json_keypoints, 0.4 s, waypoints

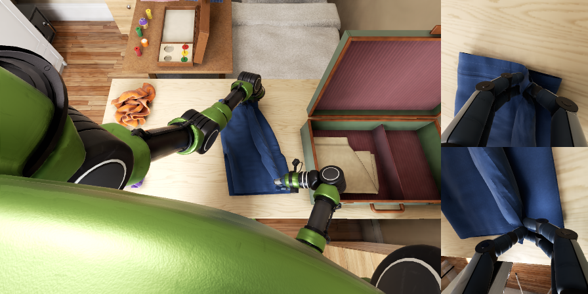R 335 -140 57, -3 27 -96, 25 -93 -27, 0, tips 0 12 138, 12 21 145, -12 21 145. L 672 129 44, 11 33 -94, 51 -83 -23, 0, tips 0 20 142, 12 6 143, -12 6 143. Base. Head 22 69. Camera 86 20 939, 33 14 -93, 37 -93 0
{"right": {"points": [338.8, -172.0, 172.3, 333.0, -130.4, 59.4, 338.0, -149.0, 54.0], "thumb": [0.0, 11.7, 137.8], "index": [11.5, 21.2, 144.8], "middle": [-11.5, 21.3, 145.0]}, "left": {"points": [659.4, 89.9, 156.4, 677.2, 121.0, 41.5, 667.0, 137.6, 46.2], "thumb": [0.0, 19.9, 142.5], "index": [11.5, 5.9, 143.4], "middle": [-11.5, 6.3, 143.1]}, "base": [0.0, 0.0, 0.000], "head": [0.382, 1.201]}

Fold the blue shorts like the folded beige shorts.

{"right": {"points": [339.8, -171.5, 169.0, 333.2, -131.7, 55.5, 338.3, -150.4, 50.4], "thumb": [0.0, 23.6, 129.2], "index": [11.5, 5.5, 139.0], "middle": [-11.5, 4.4, 139.0]}, "left": {"points": [661.2, 90.6, 154.5, 677.8, 119.8, 38.9, 667.8, 136.5, 43.4], "thumb": [0.0, -0.1, 134.3], "index": [11.5, 20.6, 133.8], "middle": [-11.5, 20.8, 134.0]}, "base": [0.0, 0.2, 0.000], "head": [0.381, 1.201]}
